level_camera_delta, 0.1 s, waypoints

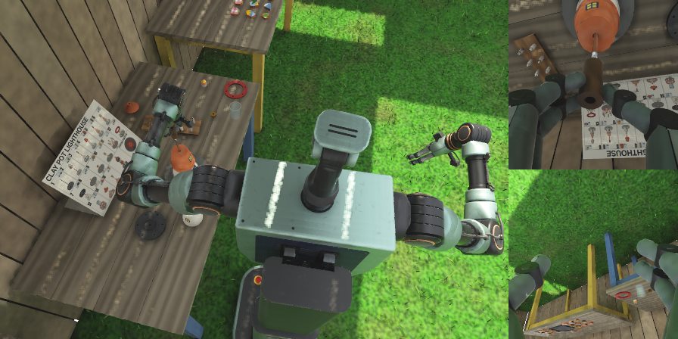R 621 1092 702, -24 92 32, -81 -1 -59, 84, tips 0 -51 145, 12 50 147, -12 49 146. L -307 1079 795, -21 97 15, -48 3 -88, 14, tips 0 15 145, 12 -15 146, -12 -15 146. Base. Camera 1444, 0 87 50, 100 0 0

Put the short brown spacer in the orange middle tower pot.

R500501500500500500501t500500500i500500500m500501500 L500531499500500500486t500491497i500506497m500506498 B500500499
